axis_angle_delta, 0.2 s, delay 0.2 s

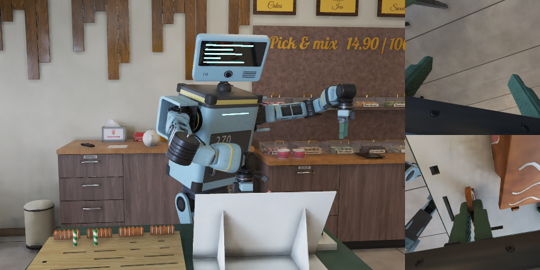R 308 -137 881, 0 0 -100, 82 -58 0, 7. L 415 431 1151, 0 -1 -100, -35 94 0, 110. Base. Camera 1323 -1241 1367, -75 65 -12, 66 76 0

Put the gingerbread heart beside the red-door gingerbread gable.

right position: 0.0 0.0 -1.1; gripper: 0.8
base: 0.0 0.0 0.0
